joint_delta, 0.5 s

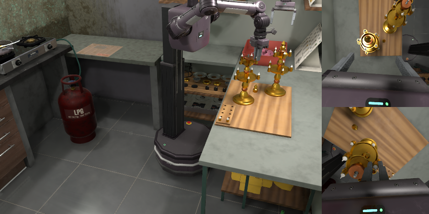R joints 129 13 -123 81 -73 40 -84, 541 -82 1097, 0 -1 -100, 85 -53 0, 15. L joints 143 29 -135 71 -73 61 -130, 569 207 1236, 6 -36 -93, -99 -17 0, 110. Torso joints 736. Base. Camera 1072 -1711 1763, -52 68 -51, 81 59 -4

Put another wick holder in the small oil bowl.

R512472498504525519580485 L499501500500501499500500 B500500500
